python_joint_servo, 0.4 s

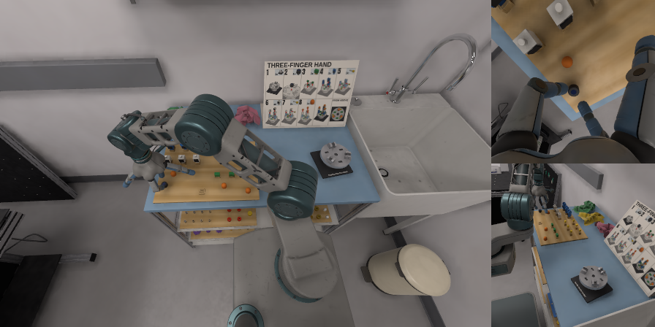R joints -12 -58 45 77 0 58 -120, 384 478 60, 0 0 -100, -98 -18 0, 33, tips 0 -26 157, 124 0 138, 0 26 158, -124 0 138. Torso joints 591. Base. Head -2 57. Camera 10 161 731, 55 -2 -83, -3 -100 0
arm.servo_j([-0.205, -1.014, 0.788, 1.339, -0.007, 1.017, -2.098])
arm.gripper.move(0.033)
arm.move_thumb(0.000, -0.026, 0.157)
arm.move_index(0.124, 0.000, 0.138)
arm.move_middle(0.000, 0.026, 0.158)
arm.move_ring(-0.124, 0.000, 0.138)
torso.move(0.591)
base.move(0.000, 0.000, 0.000)
head.move(-0.033, 0.987)

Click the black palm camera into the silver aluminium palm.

arm.servo_j([-0.199, -1.020, 0.827, 1.356, -0.007, 0.962, -2.097])
arm.move_middle(0.000, 0.026, 0.157)
head.move(-0.036, 0.985)
